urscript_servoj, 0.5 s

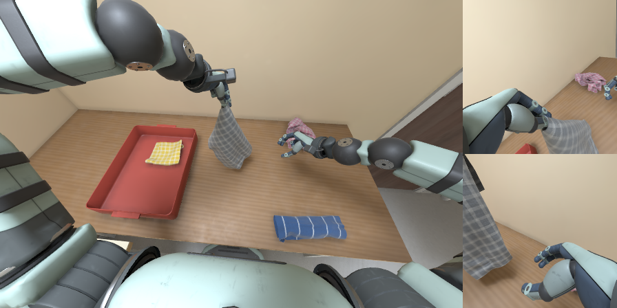R joints 128 65 47 127 26 9 -26, 475 -151 189, 0 58 -82, 100 7 5, 40, tips 12 13 105, 20 65 106, 5 66 106, -8 34 55. L joints 147 31 67 110 55 -12 -1, 486 51 361, 0 -31 -95, -100 8 -3, 0, tips 12 -34 105, 20 -40 105, 4 -41 107, -9 -36 47. Torso joints 715. Base. Head 5 55. Camera 126 5 637, 57 5 -82, 9 -100 0
servoj([2.2355, 1.1393, 0.8281, 2.2216, 0.4531, 0.1540, -0.4544]) # right
rq_move(129) # right
set_thumb([0.012, 0.013, 0.105]) # right
set_index([0.020, 0.065, 0.106]) # right
set_middle([0.005, 0.066, 0.106]) # right
set_ring([-0.008, 0.034, 0.055]) # right
servoj([2.5596, 0.5377, 1.1649, 1.9276, 0.9543, -0.2118, -0.0239]) # left
rq_move(255) # left
set_thumb([0.012, -0.034, 0.105]) # left
set_index([0.020, -0.040, 0.105]) # left
set_middle([0.004, -0.041, 0.107]) # left
set_ring([-0.009, -0.036, 0.047]) # left
set_torso([0.715])
set_base([0.000, 0.000, 0.0000])
set_head([0.0878, 0.9606])

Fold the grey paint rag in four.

rq_move(128) # right
set_thumb([0.013, 0.012, 0.105]) # right
set_index([0.021, 0.066, 0.106]) # right
set_middle([0.005, 0.065, 0.106]) # right
set_ring([-0.008, 0.034, 0.056]) # right
servoj([2.5668, 0.5369, 1.1685, 1.9266, 0.9566, -0.2212, -0.0217]) # left
set_thumb([0.015, -0.058, 0.095]) # left
set_index([0.017, -0.030, 0.100]) # left
set_middle([0.004, -0.029, 0.099]) # left
set_base([0.000, 0.000, -0.0004])
